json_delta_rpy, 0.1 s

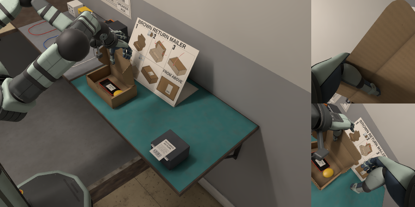R 543 -128 1143, -5 0 -100, 99 14 -5, 53, tips 13 6 105, 18 72 105, 3 73 105, -11 73 103. L 651 39 1078, 58 0 -81, -81 -1 -58, 81, tips 13 12 103, 17 -90 104, 3 -90 105, -11 -90 102. Base. Camera 20 -966 1868, 46 53 -72, 76 -65 1

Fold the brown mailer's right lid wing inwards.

{"right": {"position": {"x": 5.3, "y": 3.3, "z": 6.5}, "rotation": {"roll": -0.6, "pitch": 1.4, "yaw": -1.2}, "grip": 0.67}, "left": {"position": {"x": -7.4, "y": 0.1, "z": -4.0}, "rotation": {"roll": -0.2, "pitch": -3.2, "yaw": -0.1}}}
